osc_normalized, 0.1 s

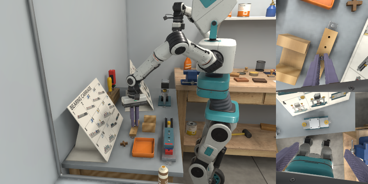R 302 -38 387, 0 0 -100, 0 -100 0, 128. L 415 459 32, 0 0 -100, 74 67 0, 12. Base. Camera -16 1461 623, 35 -87 -34, -93 -37 -2

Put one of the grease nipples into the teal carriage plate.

[0.000, 0.000, 0.000, 0.000, 0.000, 0.000, -1.00, 0.001, 0.001, 0.036, 0.000, 0.000, 0.000, 1.00, 0.000, 0.000, 0.000]
